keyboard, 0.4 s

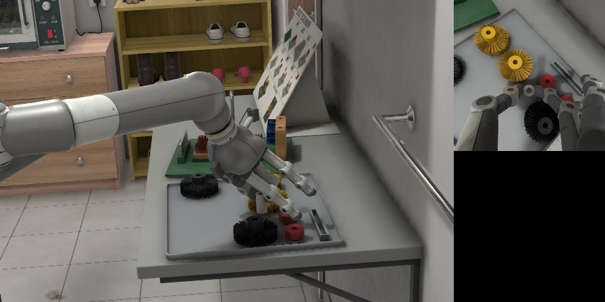R 34 621 1412, 37 86 34, 76 -7 -65, 15, tips 0 -21 175, 30 105 172, 0 17 177, -30 105 171. Camera 690, -2 35 94, 100 5 0

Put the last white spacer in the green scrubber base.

> a2 r71 w31 k2 q11 j1 x14 index 0 -6 3 ring 0 -4 2
